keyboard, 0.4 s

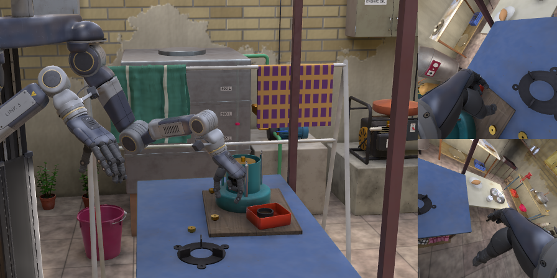R -254 403 1225, 0 100 0, 88 0 -48, 96, tips 15 -12 123, 21 106 124, 4 106 125, -13 107 122, -28 104 102. L 54 595 1560, -14 99 7, -92 -15 35, 27, tips 15 -17 124, 15 -76 126, 7 -43 74, -10 -40 66, -21 -39 59. Base. Camera 735, 0 26 97, 100 1 0

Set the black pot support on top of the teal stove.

L> a20 f40 s79 i1 e6 j2
